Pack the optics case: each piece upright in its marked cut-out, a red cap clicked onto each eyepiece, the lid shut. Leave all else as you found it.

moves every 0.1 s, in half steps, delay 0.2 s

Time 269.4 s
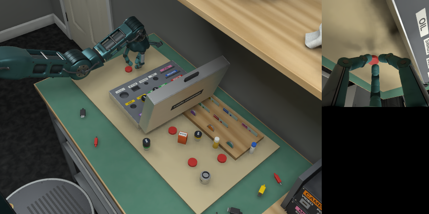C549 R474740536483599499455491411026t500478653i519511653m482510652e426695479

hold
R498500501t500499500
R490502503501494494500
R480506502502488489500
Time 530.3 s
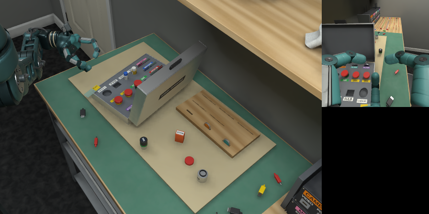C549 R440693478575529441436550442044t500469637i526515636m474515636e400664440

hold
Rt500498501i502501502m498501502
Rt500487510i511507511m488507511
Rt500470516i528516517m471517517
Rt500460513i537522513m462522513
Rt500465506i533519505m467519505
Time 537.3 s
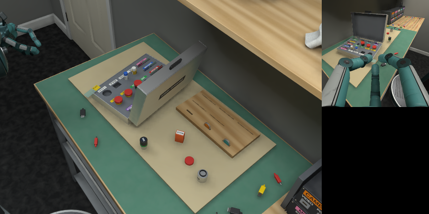C549 R386691497592529473462550423016t500484653i514508653m486508653e362667446

hold
R500506500e500506500
R501518502e500516500
R501530502e500530500
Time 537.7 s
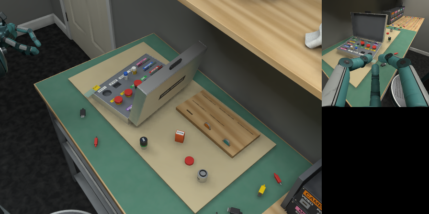C549 R386691496592529473462550423016t500484653i514508653m486508653e363667446

R500540500e500540500
R500550500e499542503
R500556500e497540503
R500554500e497540503
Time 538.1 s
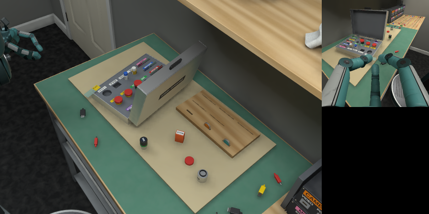C549 R386700497592529473462550423016t500484653i514508653m486508653e362674446

R500548500e500544500
R500544500e500546500
R500542500e500546500
R500544500e500544500
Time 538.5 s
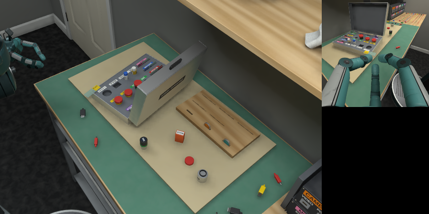C549 R386710497592529473462550423016t500484653i514508653m486508653e362683446

R500544500e500544500
R500546500e500544500
R500544500e500546500
R500542500e502546499
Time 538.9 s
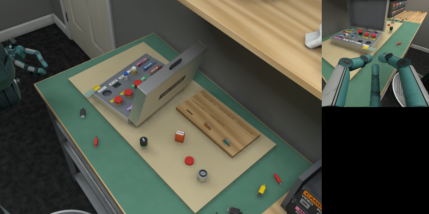C549 R386719497592529473462550423016t500484653i514508653m486508653e362692446

R500542500e500546500
R500546500e500544500
R500546500e500546500
R500542500e502548499
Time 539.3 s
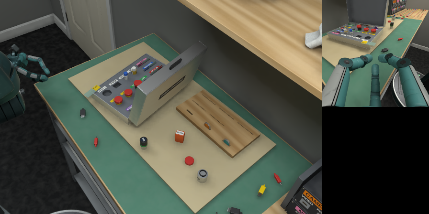C549 R386728497592529473462550423016t500484653i514508653m486508653e362701446

R500538500e503550497
R502528499e505548496
R502516499e503530497
hold
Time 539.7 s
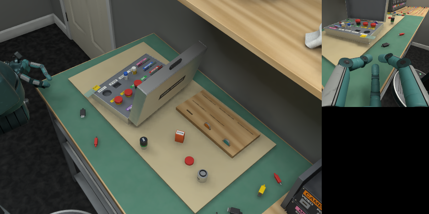C549 R386736497592529473462550423016t500484653i514508653m486508653e362711446

hold
hold
hold
R526504499499508498500
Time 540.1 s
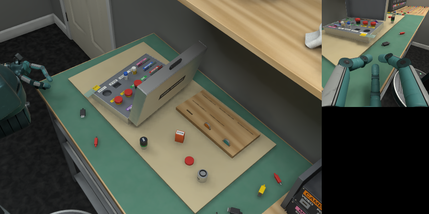C549 R386737497592529473462550423016t500484653i514508653m486508653e363712446

R555508502499516498500
R590512500497526497500
R608516498495530498500
R618514494495532498500
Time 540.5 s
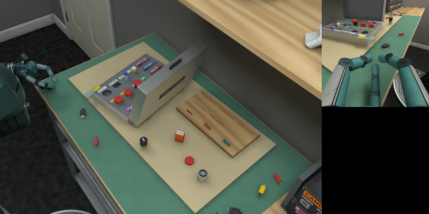C549 R396738496589528464455550426016t500484653i514508653m486508653e368712449

R612512492497530497500
R590508491497524497500
R566506490497516499500
R534504493500508500500
